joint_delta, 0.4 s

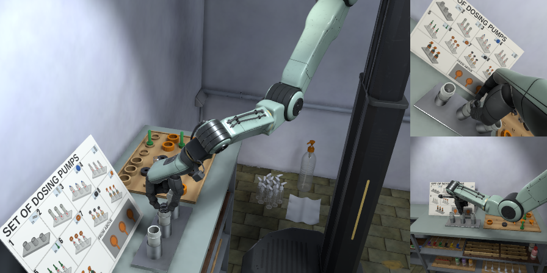R joints -60 35 65 -33 -82 62, 513 535 118, 1 0 -100, 100 -6 1, 11, tips 19 35 149, 21 75 150, 8 54 76, -14 51 68. Torso joints 742. Camera 267 1446 883, 13 -86 -50, -98 -17 4

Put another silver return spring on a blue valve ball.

R504495531503481483509t500493500i499508500m500501502r500499504
